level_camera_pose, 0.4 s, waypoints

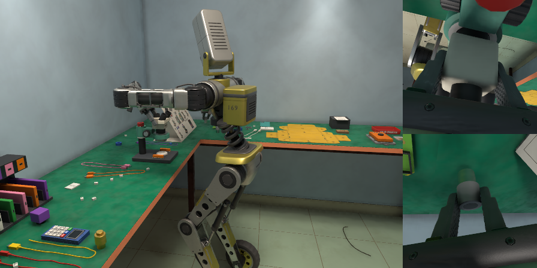R 27 472 2231, -18 82 54, -95 0 -31, 27. L -235 340 1514, 54 83 -12, 21 0 98, 58. Base. Camera 540, 0 26 97, 100 1 0
R507618808482582554405500469027 L441585629554583488521500598058 B500500500

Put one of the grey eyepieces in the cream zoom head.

R507618808482582554405500469017 L441585628554583488521500598048
